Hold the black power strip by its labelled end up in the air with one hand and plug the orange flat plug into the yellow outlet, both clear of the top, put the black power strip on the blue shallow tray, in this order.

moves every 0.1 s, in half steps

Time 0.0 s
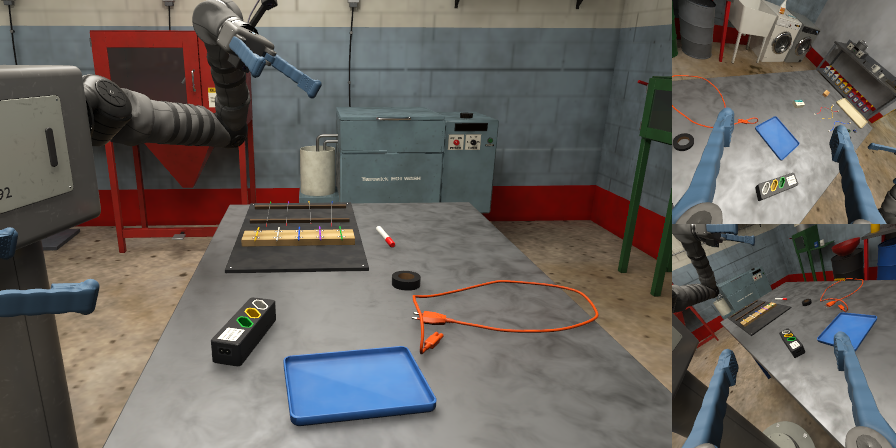C518 R427554376548523584583519447124e361608353 L480513487560540431437471428124e431548588

R500500500500500500460 L500500500500500500460
R505506508496498500460 L510512497502500504460
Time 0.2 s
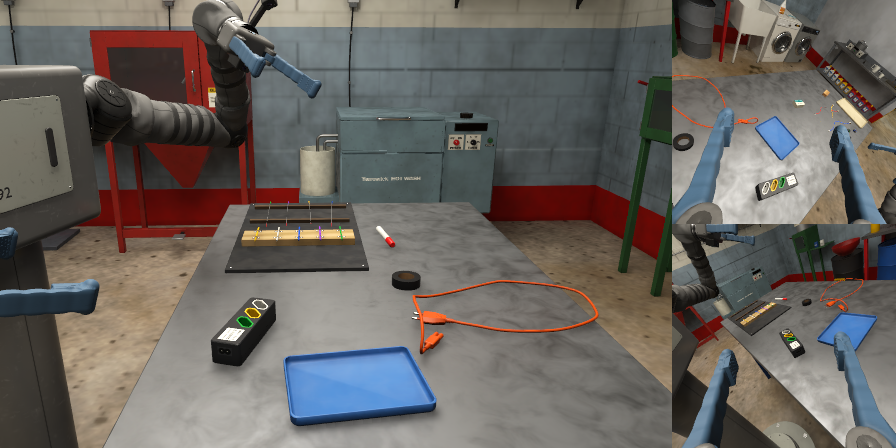C518 R427554376548523584583519447124e361608353 L480513487560540431437471428124e431548588

R511514521490496503460 L525532490507498508460
R521526539482494503460 L547558485513496515500
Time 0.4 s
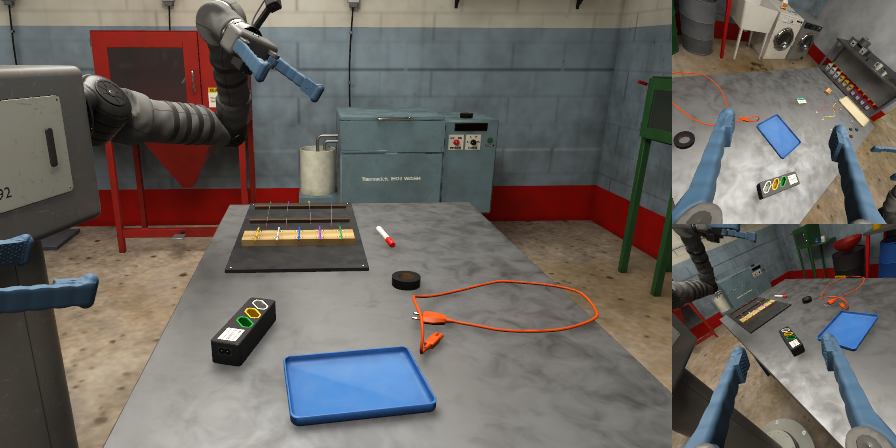C518 R428556378547526584583518448085e361608353 L482516486559543432438470427113e431547588

R528536554476490506475 L563580478519494521460
R532542562472490506500e517488485 L573592475522494525460
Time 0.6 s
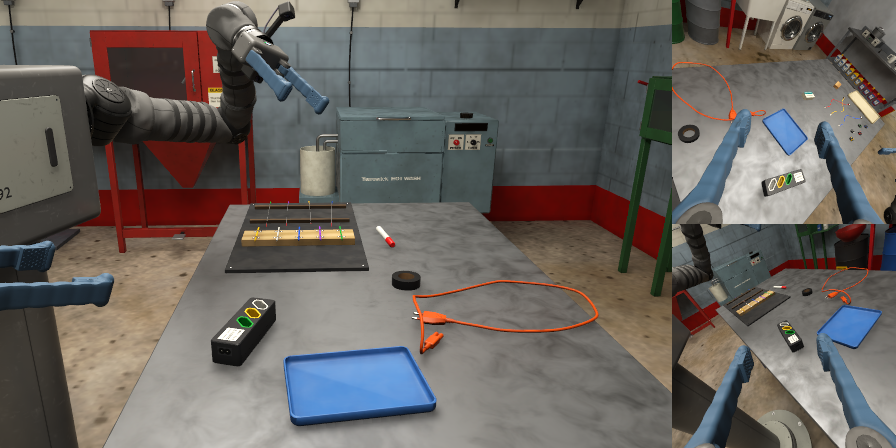C518 R431559383544533584585516449084e362607352 L488523484557551436442471424084e433545588

R534544566470488506500e525486484 L578600473524494524466
R534544566468488506500 L578602473524494524500
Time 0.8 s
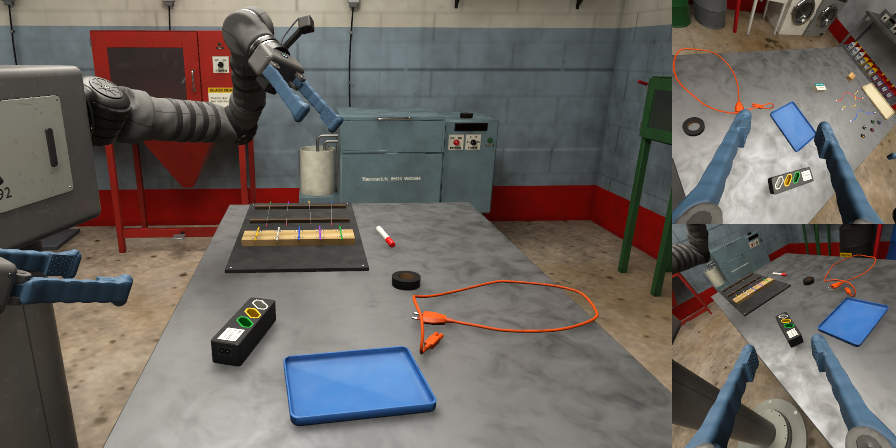C518 R434562388540541582586513451070e364606350 L494532482554560441445472421082e438545584

R534544566468488506500 L578602473524494524500
R534546566470490506500 L578600471524492526500
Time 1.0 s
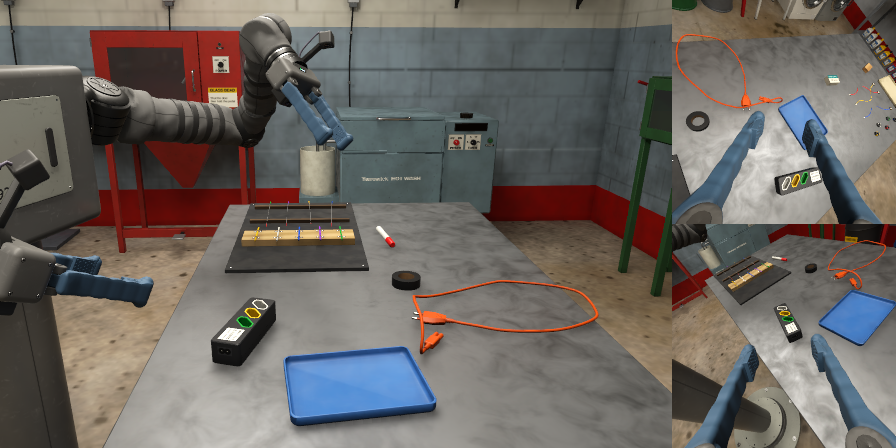C518 R437566394536550579588511453070e366604348 L501541480550567446448474419050e443545579

R535546568470490506500e545478487 L578600473526492526500
R536544566470490506500e553476490 L578600473526492526500
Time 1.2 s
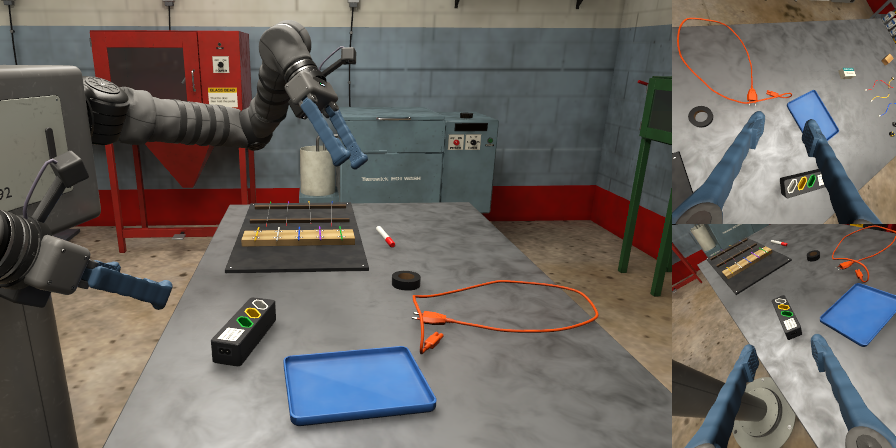C518 R440570400532557575589508455070e370602347 L508549477546575452452476416050e449546574

R536544566470488506500e559468488 L578600473526494524500
R536544566470488506500e559460478 L578600473524494524500
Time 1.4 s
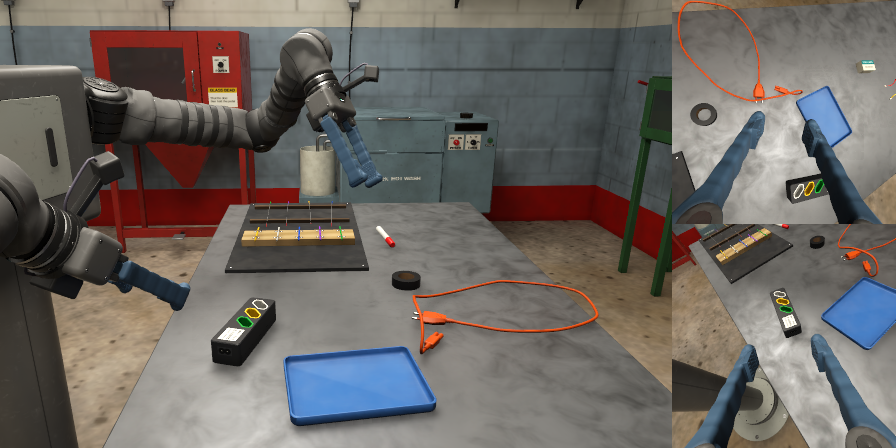C518 R443574405528564571591507458070e375600346 L515558475540582459455479413050e454546567

R534544566470488506500e563452478 L576598471524492524500
R534544564468490506500e567446478 L576598473524492524500
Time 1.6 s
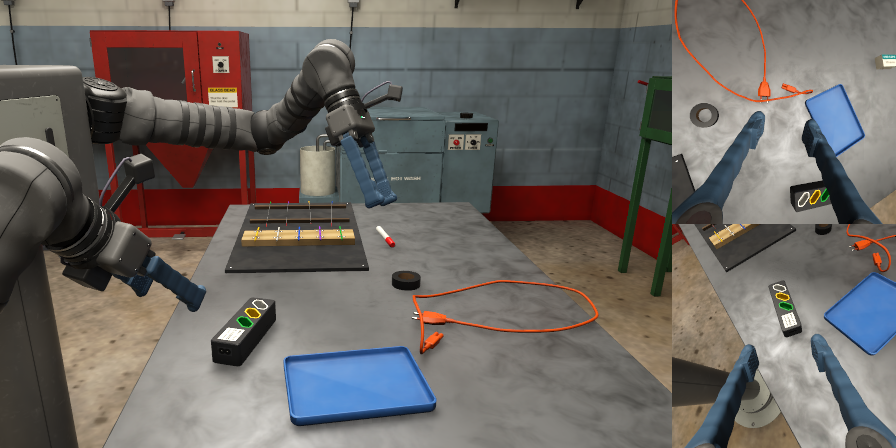C518 R446578411524571566592505461070e380596344 L521566472534587466459481411050e458546561

R534544564470490506500e571444487 L576598473524492524500
R534546564470490506500e576442491 L576598473524494524500
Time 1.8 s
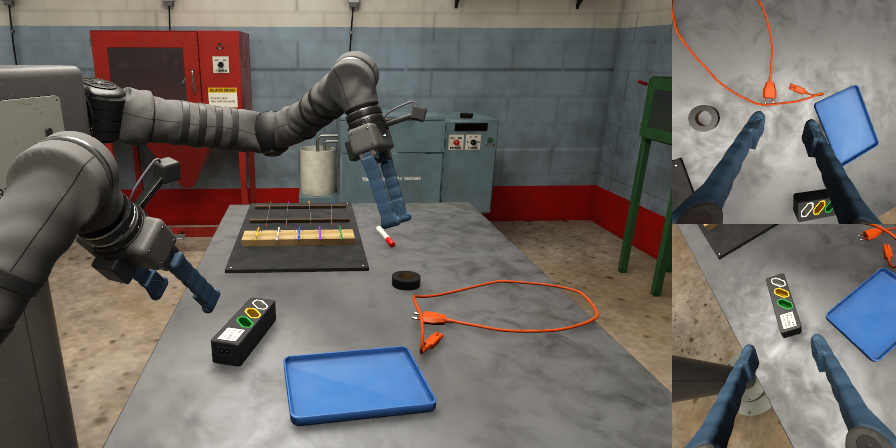C518 R449582417521578559593503464070e386591342 L528574470528592473462485409050e463546553

R534546562470488506500e578442501 L574598473524494524500
R532548560470488506500e578438505 L571598475524494524500e541480389
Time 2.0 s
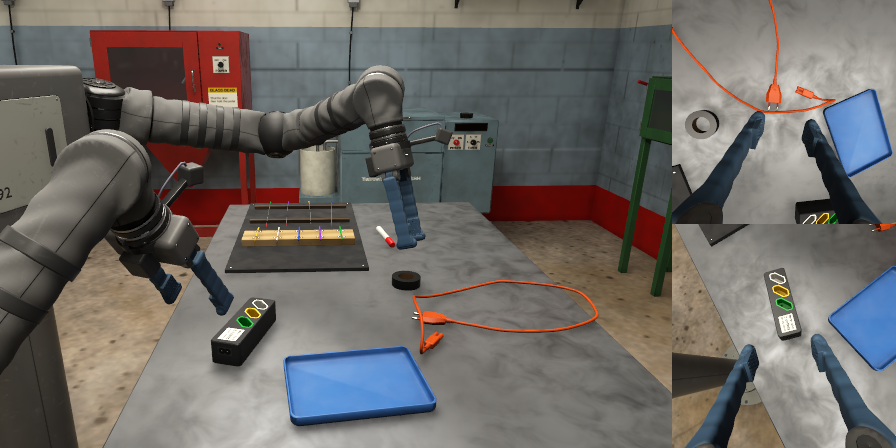C518 R452586422517583553594502467070e393586342 L534583468521596479464488407050e467545544

R530550556472488506500e575436509 L565596478524492522500
R525554550472490506500e567442514 L557594480524492522500
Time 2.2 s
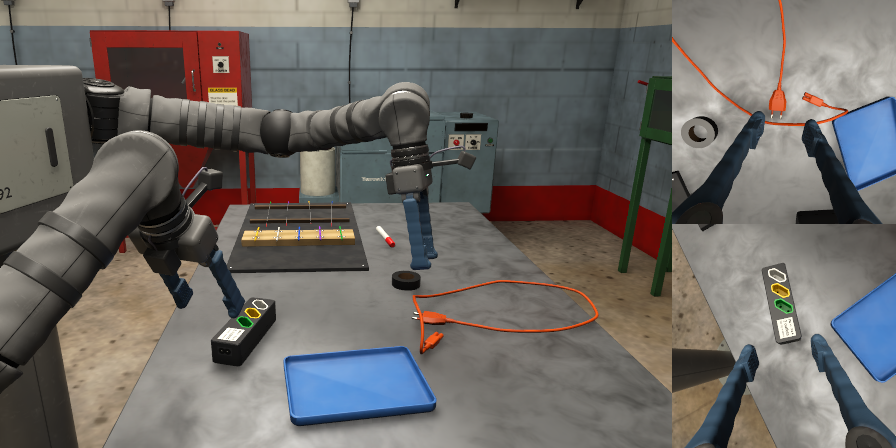C518 R454589426514587548595502469070e400580342 L538589467516598485466491406050e470543534

R521558543474490504500e559448516 L545594483524494522500
R514556533478492503500e547460519 L529588488521494521500e513486371
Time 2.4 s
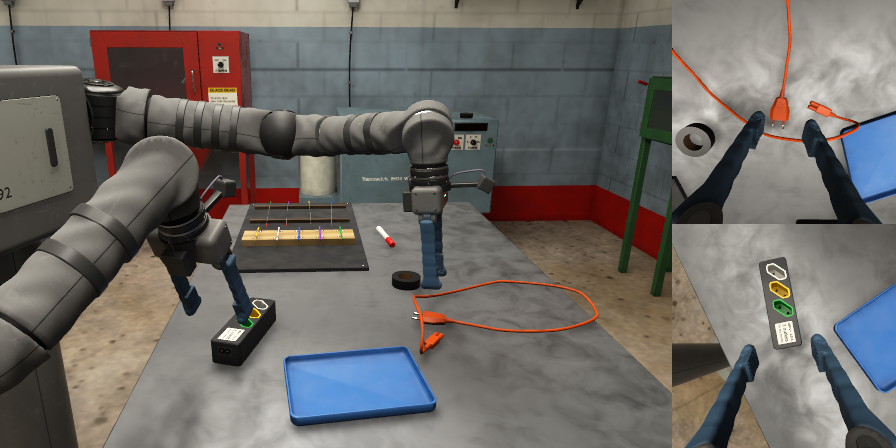C518 R456595430511591539596501473070e405575344 L544599465507600494469496405050e472542522

R510548523482494503500e535468514 L516574495519494517500
R505534514488496503500e521480509 L506550498513496511500
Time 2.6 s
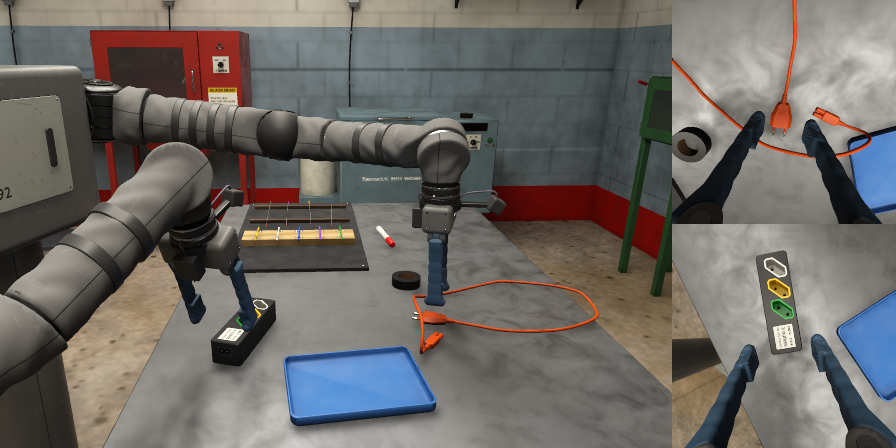C518 R457600432509593535597500475070e409572345 L545605465502600499471500404050e473541511

R503518508e510488503 L502526500
hold
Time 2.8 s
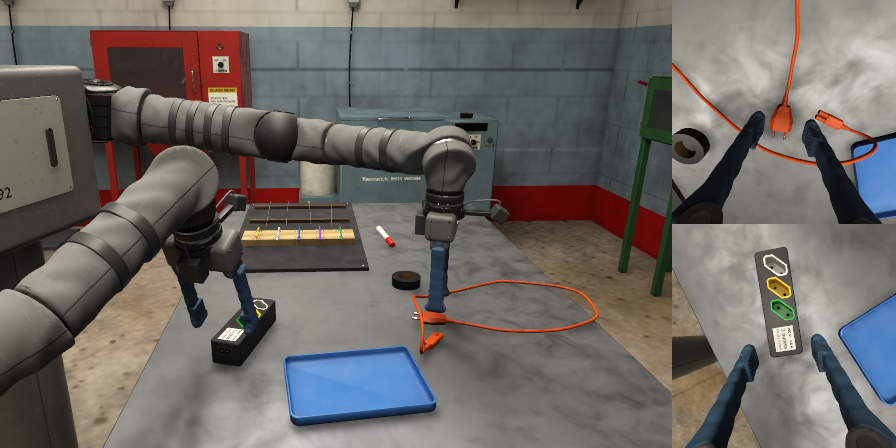C518 R457601433508594533597501475070e410571346 L545607465500600501471501404050e473540506

hold
hold
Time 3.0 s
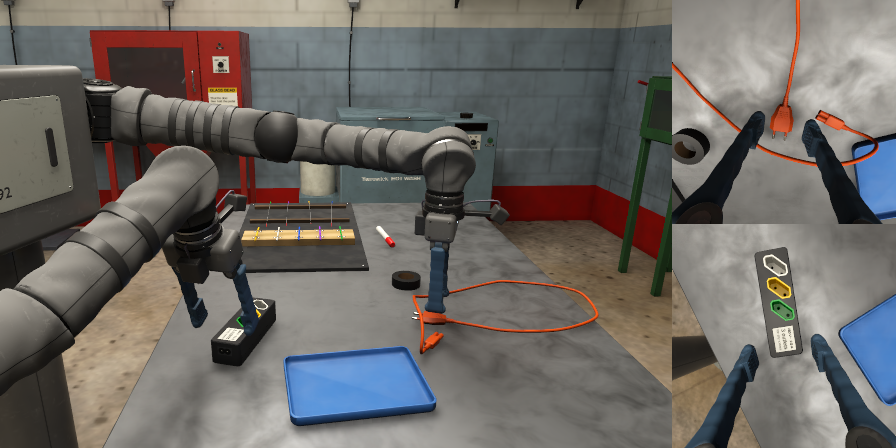C518 R457601433508594533597500475070e410571346 L545607465500600501471501404050e473541506

R502516504 L500514500
R503532510 L502526502
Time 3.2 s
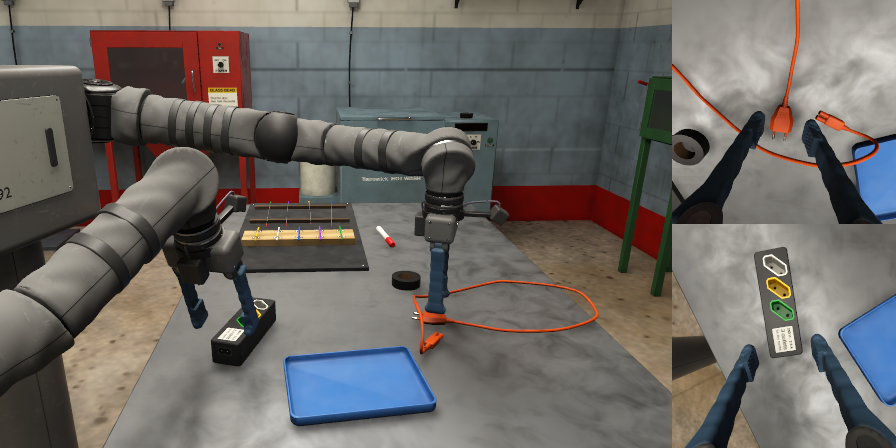C518 R457602433508594533597500475070e410571346 L545608465500600501471501404050e472541506

R505550518e495518508 L502542502
R505556520500500498500e494514506 L504544502498498500500
